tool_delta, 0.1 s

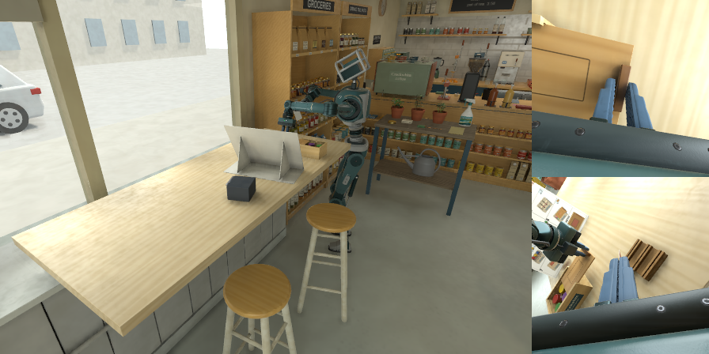R 225 517 2240, -71 47 -53, -33 44 84, 0. L 114 633 1949, -19 94 -29, -84 0 54, 16. Base. Camera 1739, -1 43 90, 100 1 0

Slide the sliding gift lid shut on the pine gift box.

R500500500500500500499 L501466500500500500499 B500500500
